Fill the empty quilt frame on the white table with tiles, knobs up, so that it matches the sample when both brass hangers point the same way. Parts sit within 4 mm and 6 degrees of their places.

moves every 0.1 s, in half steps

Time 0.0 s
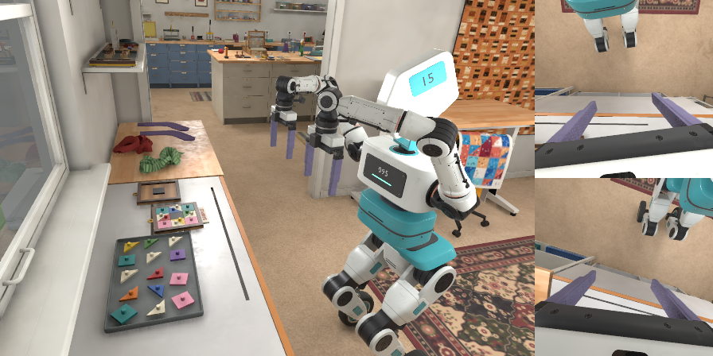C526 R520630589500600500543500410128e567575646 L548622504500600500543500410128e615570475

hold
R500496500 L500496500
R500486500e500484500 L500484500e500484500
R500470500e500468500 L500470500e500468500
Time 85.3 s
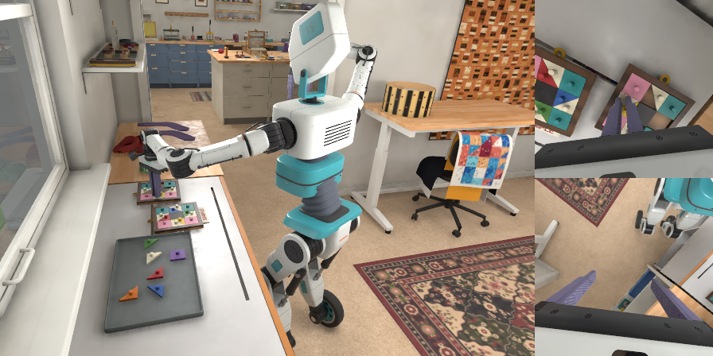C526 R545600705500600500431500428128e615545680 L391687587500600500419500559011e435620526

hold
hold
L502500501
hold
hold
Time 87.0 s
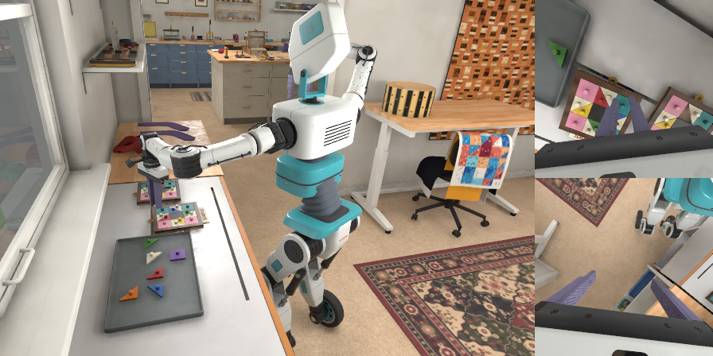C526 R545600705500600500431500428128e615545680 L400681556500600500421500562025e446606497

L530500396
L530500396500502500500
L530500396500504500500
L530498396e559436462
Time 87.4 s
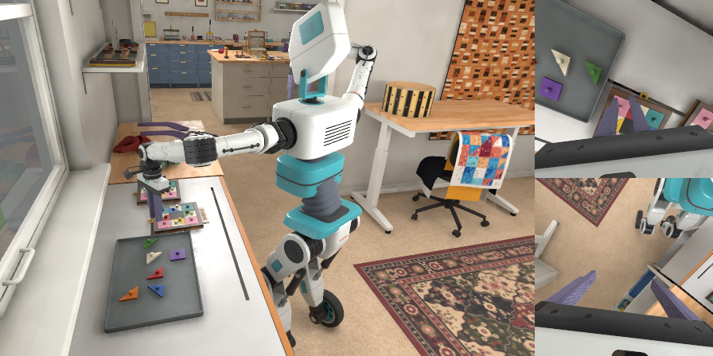C526 R545600705500600500431500428128e615545680 L407681534499600500423499564025e459590484

L529498398499502497500e559448467
L529500398501502498500
L530500396500504500500
L530500396498504499500
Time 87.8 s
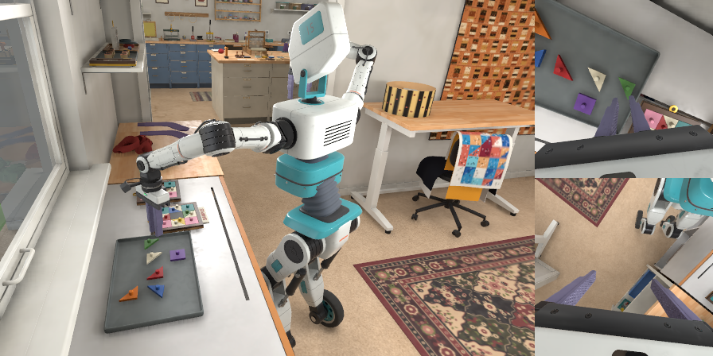C526 R544600705500600500431500428128e615545680 L413681511500600500425500566025e472579478

L530500396
L530500396500502500500e551480485
L530498396500504500500e549490484
L530498396e543494486
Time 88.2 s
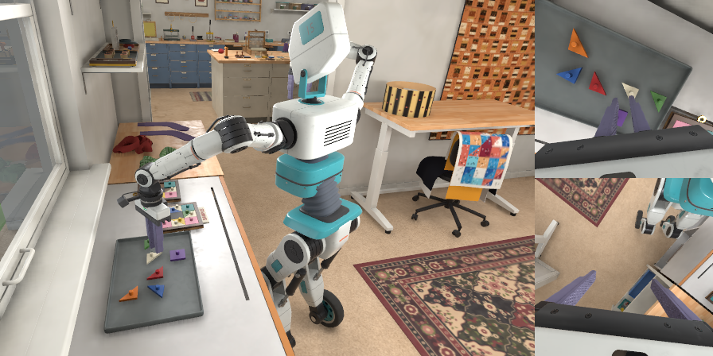C526 R545601705500600500431500428128e615545680 L420681489500600500426500568025e483574475

L530500396498504499500e538498489
L530502396e534504489
L529502400500504500500e530510488
L525504409e521514489
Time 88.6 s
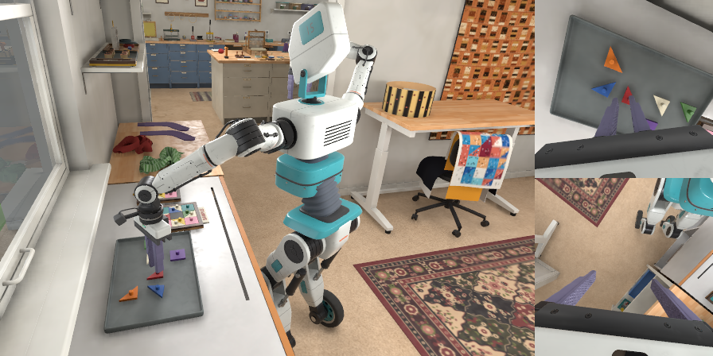C526 R545600705500600500431500428128e615545680 L426681466500600500428500569025e490575472

L522508423498502499500e514514492
L516512446498502499500
L510512467
L504508484498502499500
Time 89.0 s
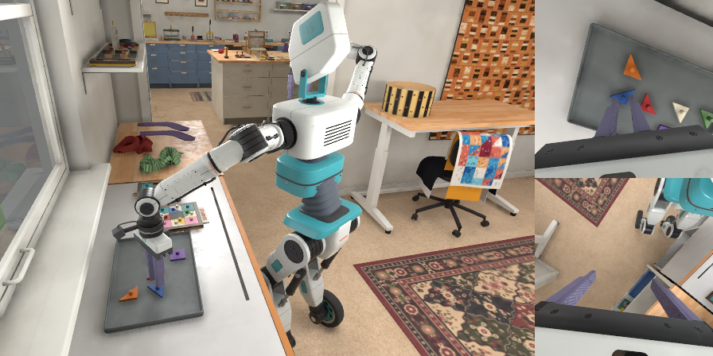C526 R545601705500600500431500428128e615545680 L430683454500600501429500570025e493578470

hold
hold
hold
L500512500
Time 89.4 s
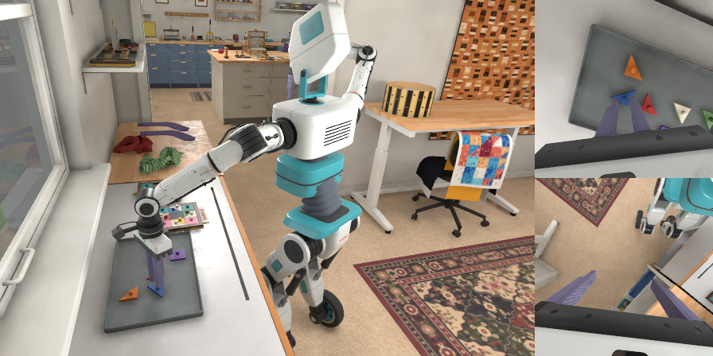C526 R545600705500600500431500428128e615545680 L430684453500600500429500571025e492578471

L499524502
L499524502
L500518500500500500475
L500510500
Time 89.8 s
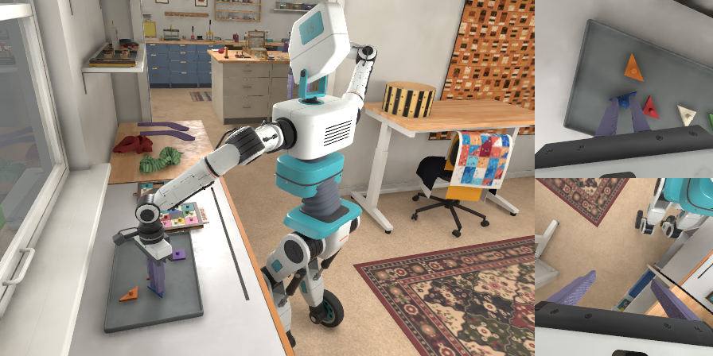C526 R544600705500600500431500428128e615545680 L430688453501600500429501571025e490580470

L500504500
hold
hold
hold
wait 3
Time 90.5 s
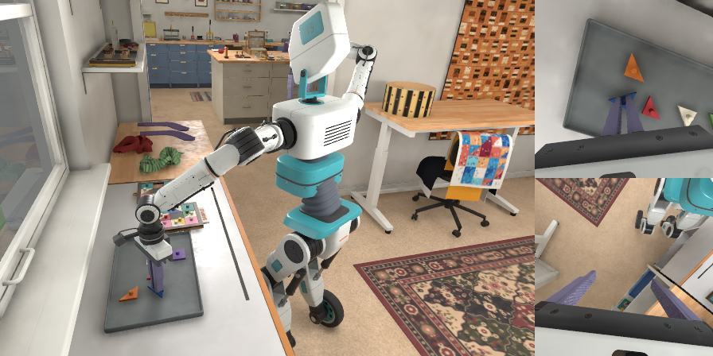C526 R545600705500600500431500428128e615545680 L430689453500600500430500571011e490580470

L500484500
L499470502
L500464506500508500500
L496466516500518500500
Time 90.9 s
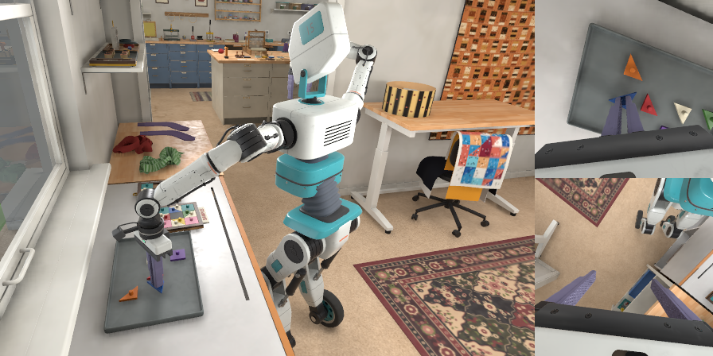C526 R545600705500600500431500428128e615545680 L430684454500600500431500572011e492578471

L491472529500526500500
L485482546502532501500e504498500
L482488560502536501500
L481492570500538500500
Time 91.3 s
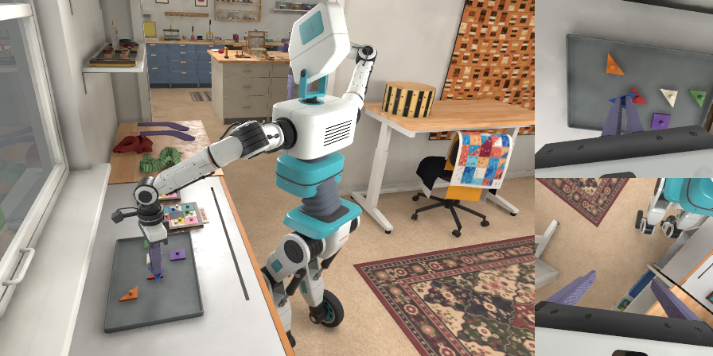C526 R545600705500600500431500428128e615545680 L427679461500600500446500584011e493576471

L479498573500538500500
L478500575501538498500
L479500573501538498500
L479502573502536501500e478510502
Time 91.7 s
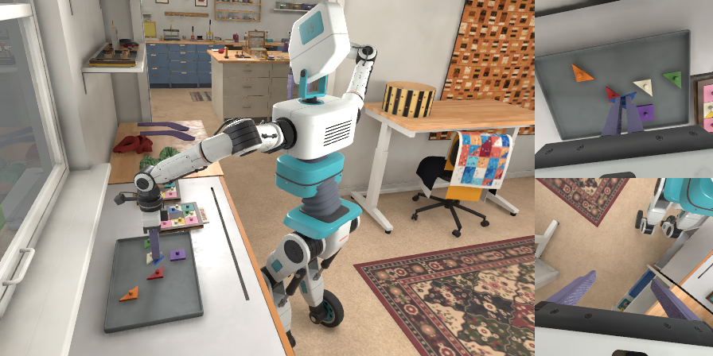C526 R545600705500600500431500428128e615545680 L422678479500600499476501597011e488575473

L479502573502536501500e478512502
L477500573502538501500e470512506
L477500573500538500500e467514507
L479500573500536500500e465518508
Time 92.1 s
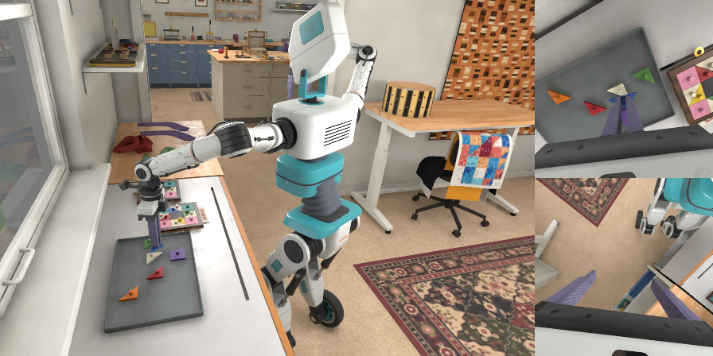C526 R545601705500600500431500428128e615545680 L418679493500600500501500600011e482578474

L479500573500536500500e462520509
L479500573502538501500
L479500573502538501500
L479502573500536500500
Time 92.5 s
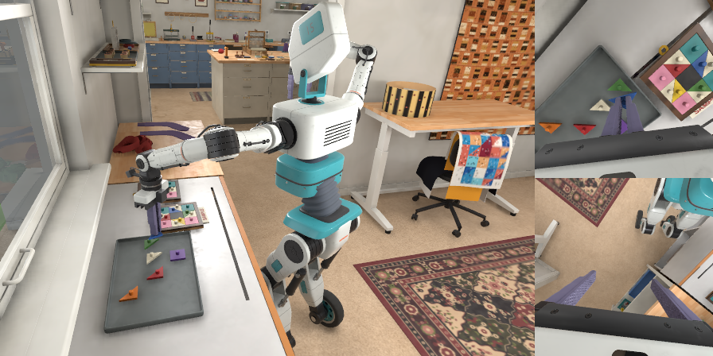C526 R545600705500600500431500428128e615545680 L413678511500600500532500595011e474582476

L479500573500536500500
L479500573500538500500
L479500573500538500500
L478500571500536500500
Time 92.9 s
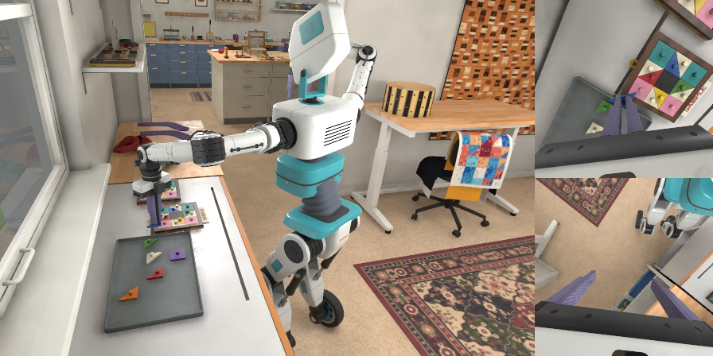C526 R545600705500600500431500428128e615545680 L409678527500600500558500582011e463589481

L480500571500536500500
L479502573500538500500
L479500573502538501500
L479500573502536501500
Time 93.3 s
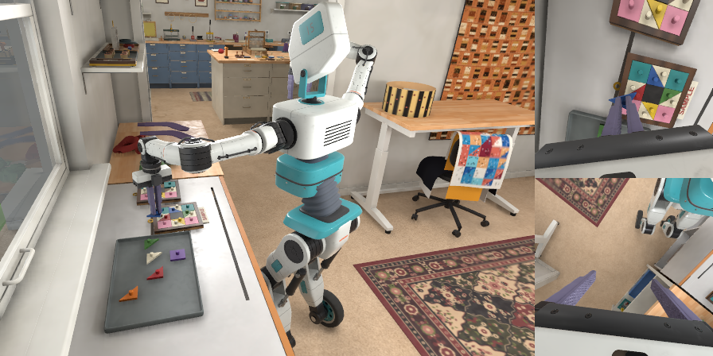C526 R545600705500600500431500428128e615545680 L405679541500600500576500565011e454597488

L477500573500536500500
L477500573500538500500
L479500573500538500500
L480500571499536502500
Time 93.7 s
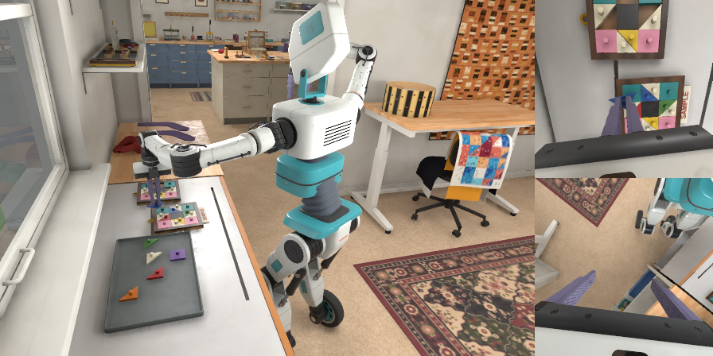C526 R544600705500600500431500428128e615545680 L399679559501600500593499538011e445606499

L479500573499536502500e464524561
L479500573502538501500e469522561
L479500573502538501500e472524564
L480502571499536502500e475522567
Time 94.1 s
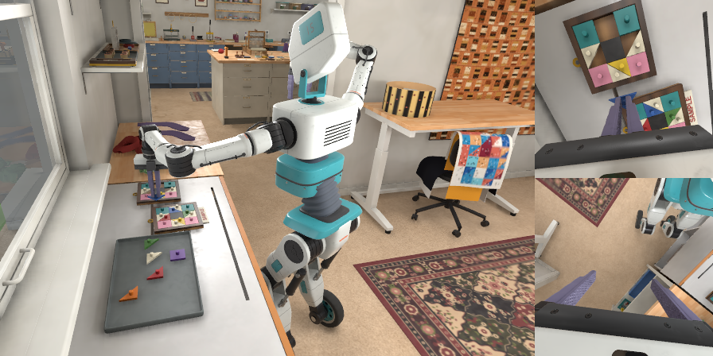C526 R545601705500600500431500428128e615545680 L395678572501600500599499514011e438612513

L477500573499536502500e475512572
L477500573500538500500
L479500573502538501500
L480502571501536503500
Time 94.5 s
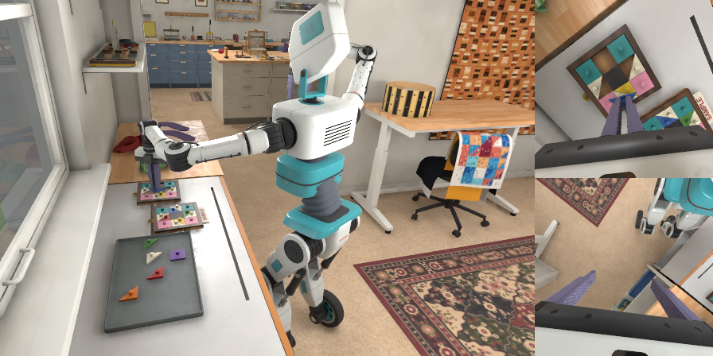C526 R545601705500600500431500428128e615545680 L390679590501600500598499482011e433615529

L479502573501536503500
L480500571499538502500
L481502563499538502500
L482502553501536503500
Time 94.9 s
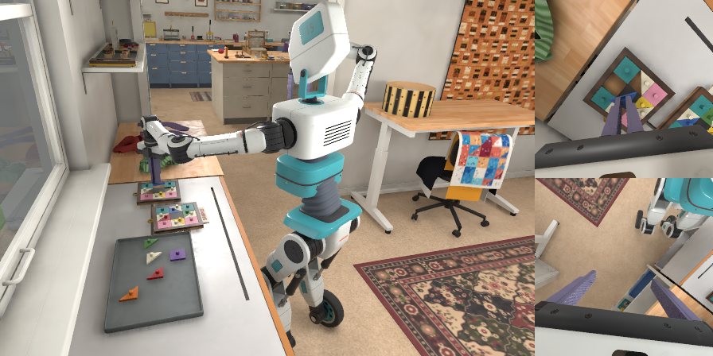C526 R545601705500600500431500428128e615545680 L386679605500600500589500455011e431614546

L488504538502530501500
L494504523500522500500
L496506511500512500500
L499508504
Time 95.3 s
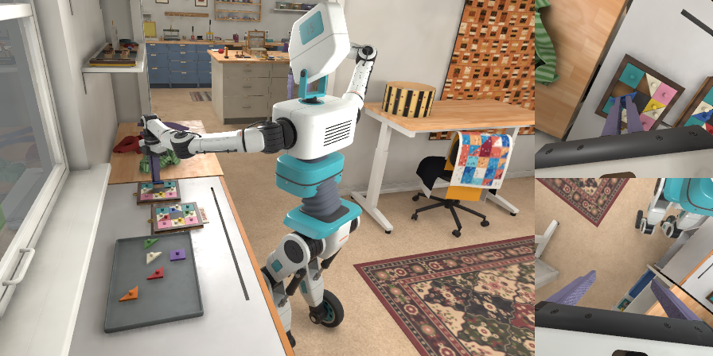C526 R545600705500600500431500428128e615545680 L384680611500600500580500441011e432614554

hold
hold
hold
L502514501
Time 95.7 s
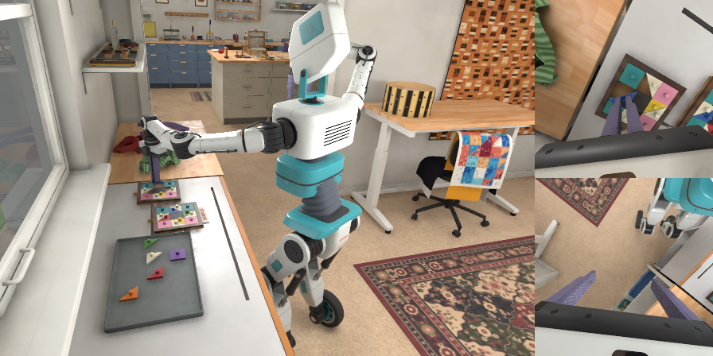C526 R545600705500600500431500428128e615545680 L384681611500600500580500441011e432614553

L501530503
L500532500
L499526497500500500510
L499516497500500500506
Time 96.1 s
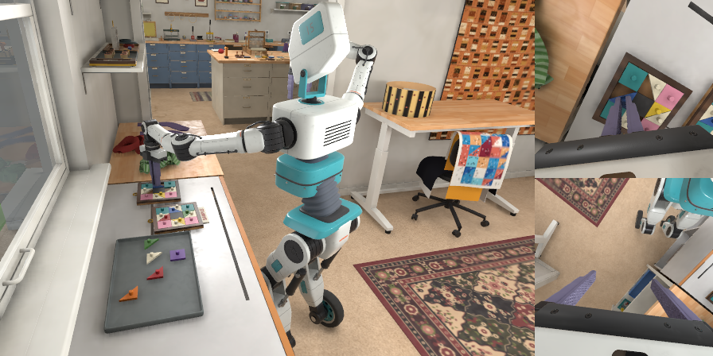C526 R545600705500600500431500428128e615545680 L384686611500600500581500441011e433617554

L500508500
hold
hold
hold
hold
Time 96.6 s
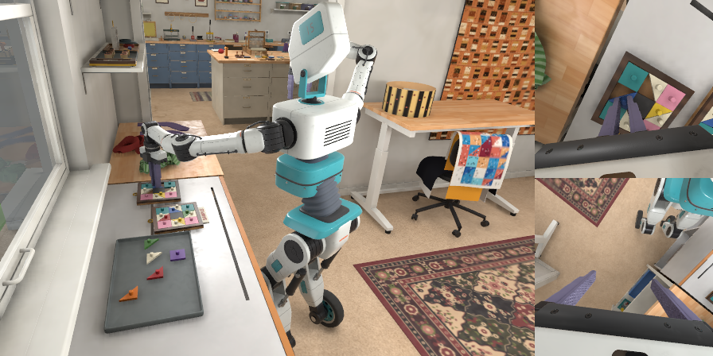C526 R545600705500600500431500428128e615545680 L384688611500600500581500441017e433617554

hold
L498486499
L498472499500498500508
L503472493500494500500
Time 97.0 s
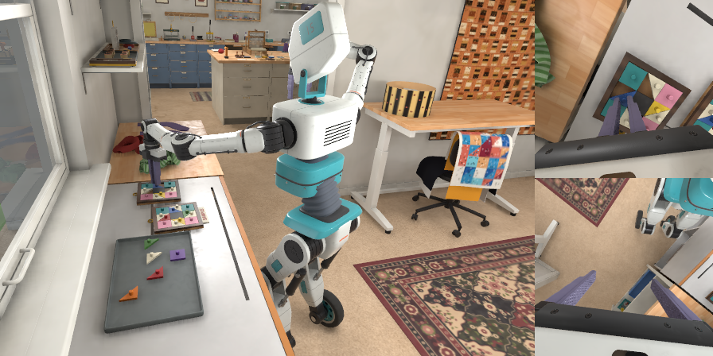C526 R545600705500600500431500428128e615545680 L384684611500600500581500442017e432616554

L508480479500488500500
L512488457500480500500
L517492436500472500500
L524494417500470500500
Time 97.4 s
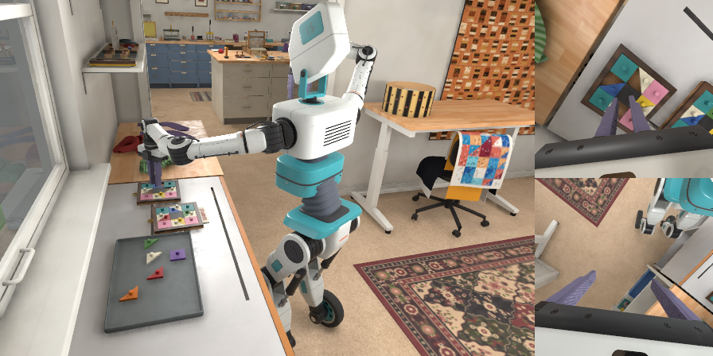C526 R544601705500600500431500428128e615545680 L387681600499600500590500456025e432615542

L529496404500470500500
L529498400501470498500
L529500400501470498500
L529500400499472497500
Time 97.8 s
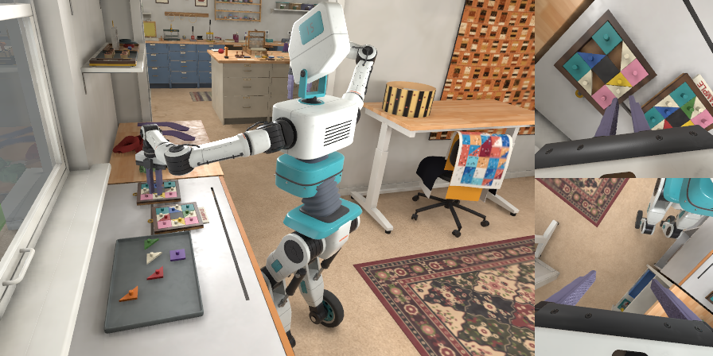C526 R544600705500600500431500428128e615545680 L393681579499600500597501477025e435614519

L531500399499472497500
L531500399501470498500
L529500400501470498500
L529500400499472497500
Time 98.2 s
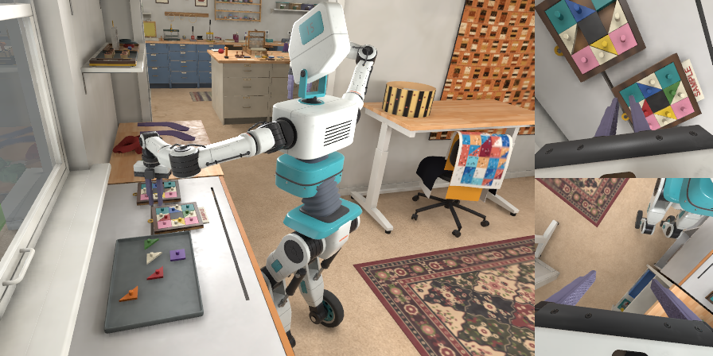C526 R545600704500600500431500428128e615545680 L400681557499600500600501499025e444606499

L529500400499472497500
L529500398500470500500
L529498398500470500500
L529498400501470498500
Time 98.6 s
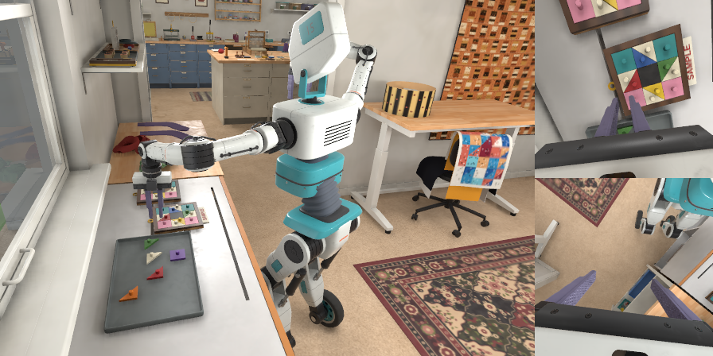C526 R545600704500600500431500428128e615545680 L406681534499600500598500521025e457594485

L529500400501470498500
L529500400500472500500e559456467
L529500398498472499500e557462472
L531500400498470499500e558462477
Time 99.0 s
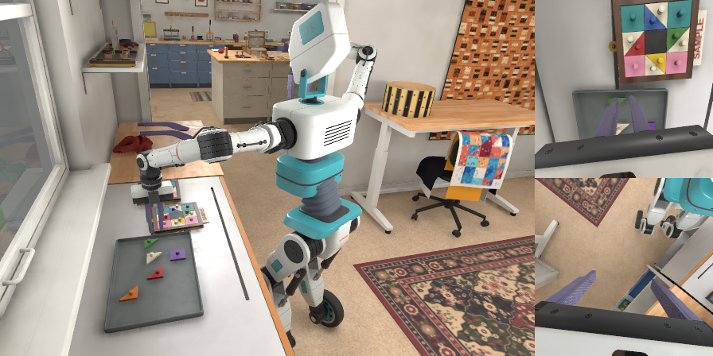C526 R545601705500600500431500428128e615545680 L413681513500600500591500542025e470584478

L531500399500470500500e556468480
L529500400500472500500
L529500398500472500500
L529500398498470499500
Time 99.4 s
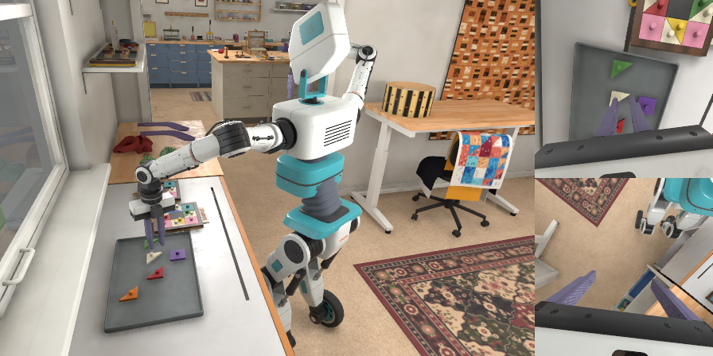C526 R545600705500600500431500428128e615545680 L418681493500600500581500559025e482577474

L528502402498470499500
L526506414500472500500
L521508427500472500500e524502492
L515510448498476499500e513506494
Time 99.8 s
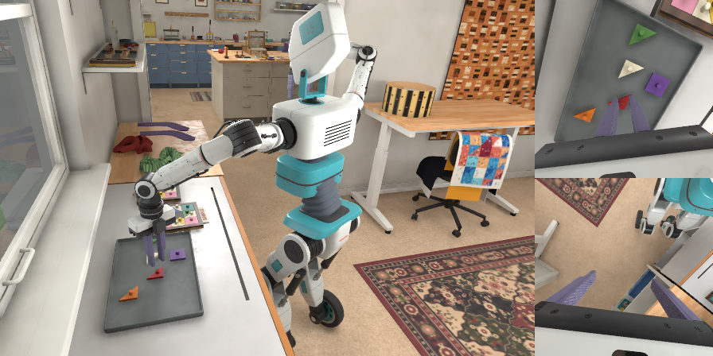C526 R545600704500600500431500428128e615545680 L424682473500600500564500577025e488576472

L510512467498482499500
L504508484
L500502496500498500500
L500500500
